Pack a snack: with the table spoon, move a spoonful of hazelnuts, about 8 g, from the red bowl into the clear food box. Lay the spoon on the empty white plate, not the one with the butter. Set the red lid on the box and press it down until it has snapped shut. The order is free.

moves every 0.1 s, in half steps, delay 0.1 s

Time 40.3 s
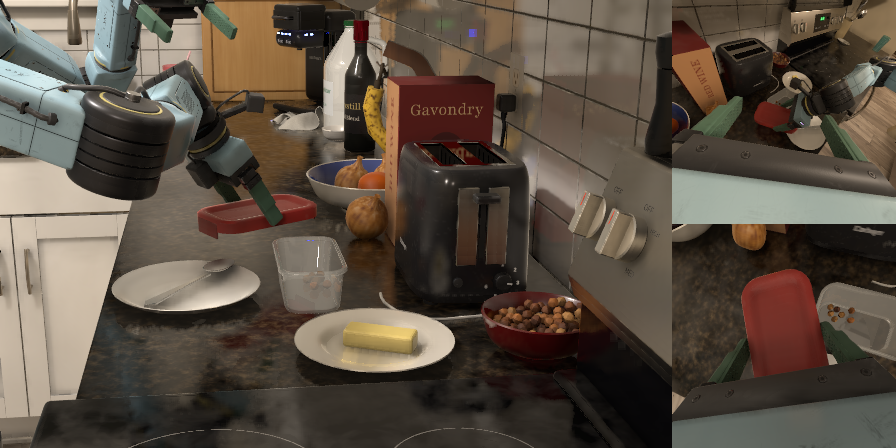C516 R472590581543584535563500422097e444547490 L451530612563546437430498429110e390565682

R500498455500462500500
R498498456500462500500
R500498457500462500500
R500498457499462501500
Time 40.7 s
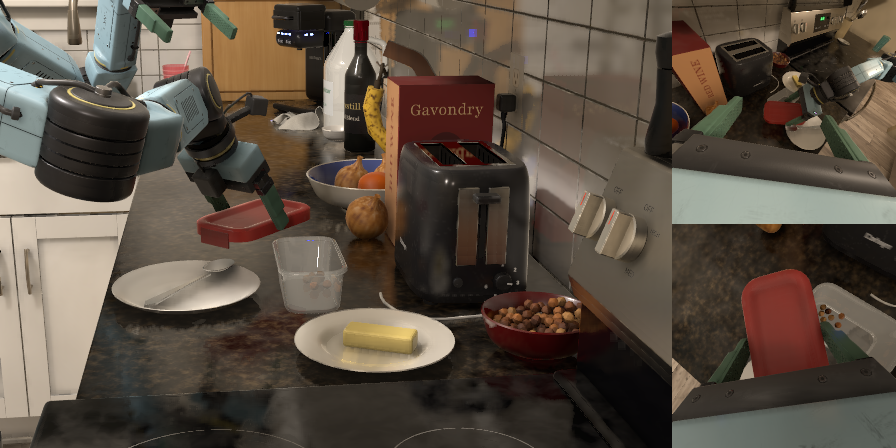C516 R472590572531584545582500443097e441543475 L451530612563546437430498429110e390565682

R500498455499462501500
R500498455500462500500
R501498456500462500500
R500498457500462500500
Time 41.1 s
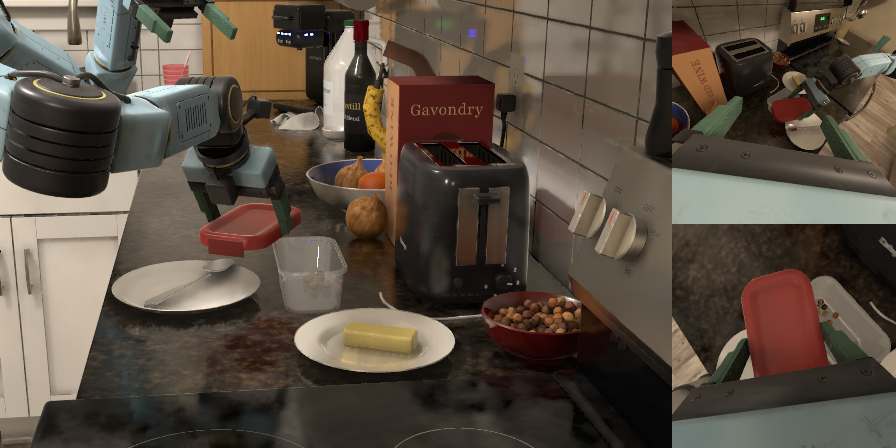C516 R471589562517584552595500469097e437540465 L451530612563546437430498429110e390565682

R500498457500462500500
R498498456500462500500
R500498457500462500500
R501498465500468500500
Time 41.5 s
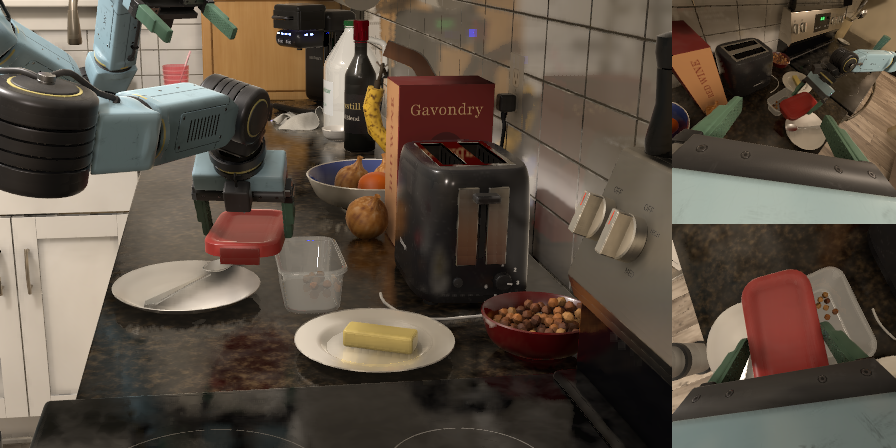C516 R471589553501584555600501497097e433538459 L451530612563546437430498429110e390565682

R500500476500478500500
R499500487500488500500
hold
hold
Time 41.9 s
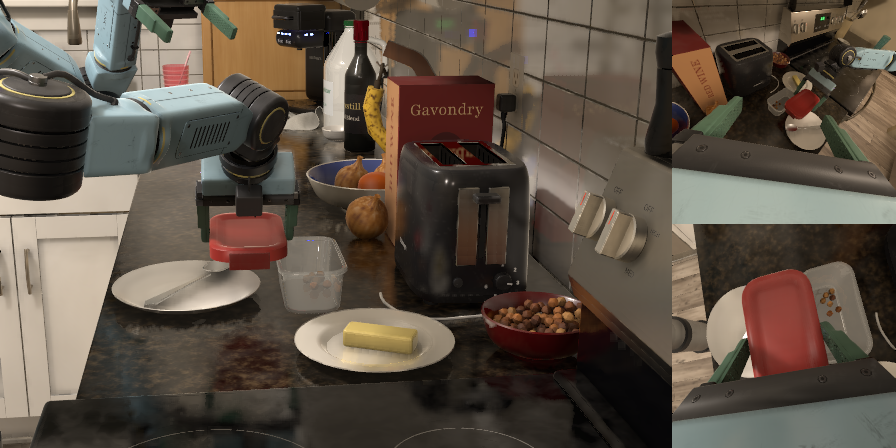C516 R471588548493584554599501511097e432539458 L451530612563546437430498429110e390565682

hold
R512502505500502497500
R526504509502502493500
R540506512505500490500e512500516
R550506517506500489500
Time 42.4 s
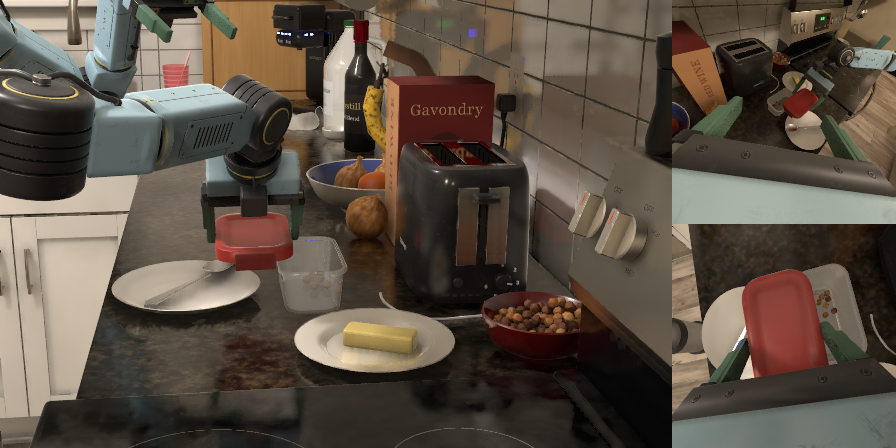C516 R474589549496583555599498510097e433539459 L451529612563546437430498429110e390565682

R555506520508500488500
R553508517508500488500
R544506514506502489500
R532506509503502492500
